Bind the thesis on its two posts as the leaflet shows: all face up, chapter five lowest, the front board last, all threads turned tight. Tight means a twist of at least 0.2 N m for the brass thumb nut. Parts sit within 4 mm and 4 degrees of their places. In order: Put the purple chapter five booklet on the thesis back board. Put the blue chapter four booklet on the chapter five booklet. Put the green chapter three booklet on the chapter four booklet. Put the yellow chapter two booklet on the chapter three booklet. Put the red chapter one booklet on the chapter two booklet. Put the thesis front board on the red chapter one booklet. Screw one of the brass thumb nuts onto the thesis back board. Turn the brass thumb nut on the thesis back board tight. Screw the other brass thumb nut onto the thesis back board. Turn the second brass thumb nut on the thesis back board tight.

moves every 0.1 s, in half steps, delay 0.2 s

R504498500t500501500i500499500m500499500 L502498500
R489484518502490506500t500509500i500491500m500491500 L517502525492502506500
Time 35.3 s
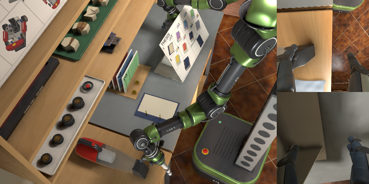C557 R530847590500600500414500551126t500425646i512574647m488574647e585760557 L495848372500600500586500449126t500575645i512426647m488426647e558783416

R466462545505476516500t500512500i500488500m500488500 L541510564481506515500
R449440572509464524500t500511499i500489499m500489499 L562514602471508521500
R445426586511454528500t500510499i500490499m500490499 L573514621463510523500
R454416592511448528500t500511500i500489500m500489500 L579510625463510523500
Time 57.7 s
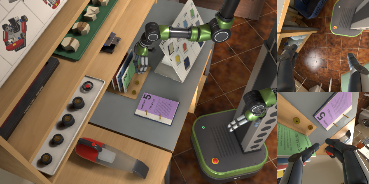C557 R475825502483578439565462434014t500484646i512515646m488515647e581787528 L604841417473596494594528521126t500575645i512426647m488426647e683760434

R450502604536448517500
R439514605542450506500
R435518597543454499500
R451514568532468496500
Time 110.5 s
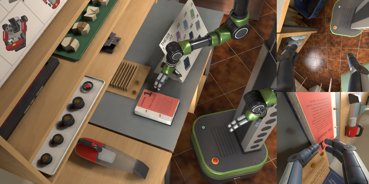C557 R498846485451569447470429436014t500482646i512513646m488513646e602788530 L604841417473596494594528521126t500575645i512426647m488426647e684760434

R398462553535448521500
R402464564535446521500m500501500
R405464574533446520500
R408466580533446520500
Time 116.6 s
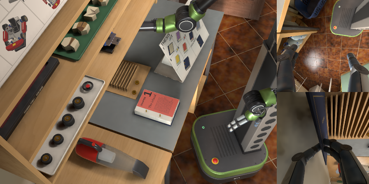C557 R424831530473593475589514458000t500492644i512507646m488507646e540769532 L604841417473596494594528521126t500575645i512426647m488426647e684760434

hold
hold
R500480497
R498464490
R492446475
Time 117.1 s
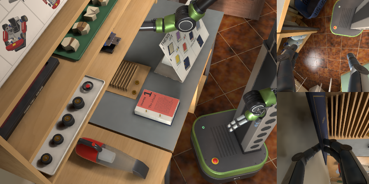C557 R423831530473593475589514458000t500492644i512507646m488507646e539769532 L604841417473596494594528521126t500575645i512426647m488426647e684759434

R489436460499502504500
R502434450492504519500
R523436447483508536500
R552440444470512543500
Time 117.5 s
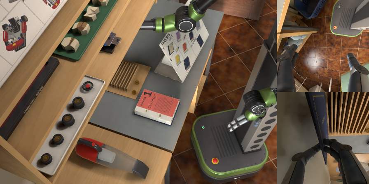C557 R422822526472592474589515457000t500492644i512507646m488507646e540769530 L604841417473596494594528521126t500575645i512426647m488426647e684759434

R570438441460516539500t500527483m500476486
R578446437449518527500
R578456437443518515500
R574472439441518503500
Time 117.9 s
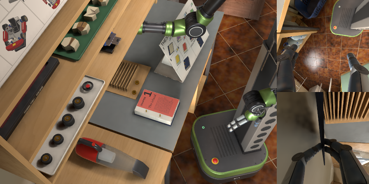C557 R429812516451579463581525447000t500493644i512507647m488507646e559780528 L604841417473596494594528521126t500575645i512426647m488426647e684759434

R571484439441518493500
R573492441441518487500
R575496440442518483500
R580500441443518481500
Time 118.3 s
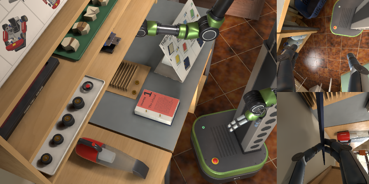C557 R441807505445562445574506433000t500493644i512507647m488507646e572785527 L604841417473596494594528521126t500575645i512426647m488426647e684760434

R583502441445518478500
R585508441445518475500
R588512441446518474500
R591518443446518471500t500526484i500474485m500475486
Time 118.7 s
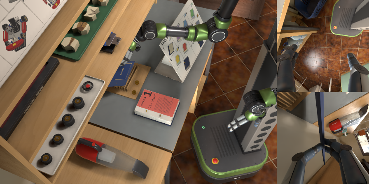C557 R454807495444549433565475428000t500493644i512507647m488507646e584787527 L604841417473596494594528521126t500575645i512426647m488426647e683760434

R592522446447520469500
R592530449450520469500
R589536452452522468500
R591544456453524466500
